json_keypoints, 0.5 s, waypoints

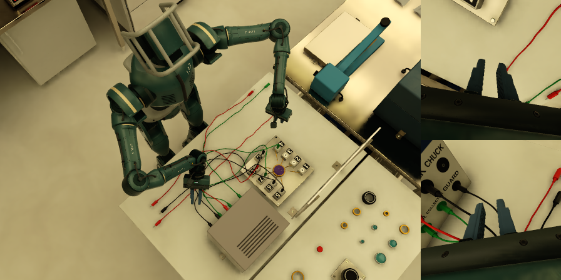R 468 -243 111, 50 -55 -67, -75 -66 -1, 20. L 458 308 117, 11 16 -98, -96 -25 -15, 20. Base. Camera 786 -447 1783, -27 25 -93, 69 72 -1
{"right": {"points": [408.7, -177.3, 191.3, 483.4, -229.8, 110.8, 453.4, -256.4, 110.4]}, "left": {"points": [445.0, 288.9, 234.8, 438.9, 303.4, 114.1, 477.3, 313.5, 120.0]}, "base": [0.0, 0.0, 0.000]}

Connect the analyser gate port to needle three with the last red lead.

{"right": {"points": [404.5, -276.9, 163.6, 435.5, -362.4, 82.8, 395.7, -367.3, 82.6]}, "left": {"points": [407.2, 268.3, 178.2, 391.2, 347.7, 87.4, 431.2, 347.9, 89.3]}, "base": [0.1, 0.0, 0.000]}
